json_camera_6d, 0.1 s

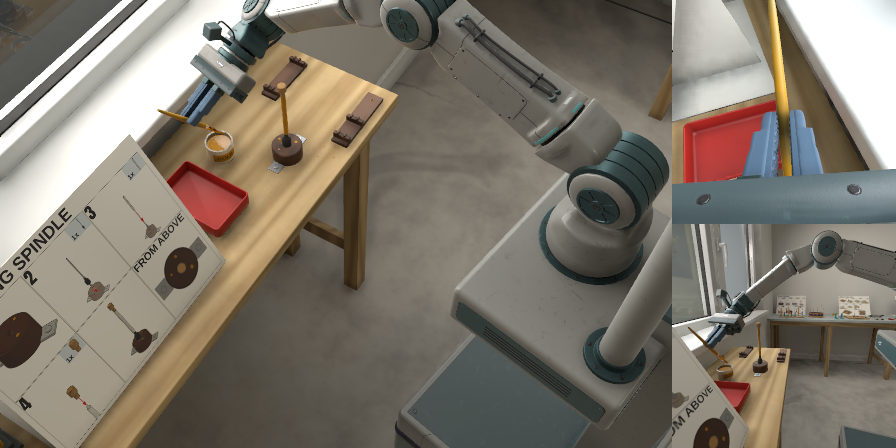R -260 -194 1495, -61 78 10, -70 -60 40, 9. Base. Camera 1276, -1 -56 -83
{"arm": {"position": [-0.260, -0.194, 1.495], "rotation": [-0.374, -0.176, -0.911, -0.696, -0.595, 0.401], "gripper": 0.009}, "base": [0.000, 0.000, 0.000]}

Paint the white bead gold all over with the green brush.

{"arm": {"position": [-0.260, -0.179, 1.517], "rotation": [-0.377, -0.186, -0.907, -0.690, -0.597, 0.409], "gripper": 0.000}, "base": [0.000, 0.000, 0.000]}
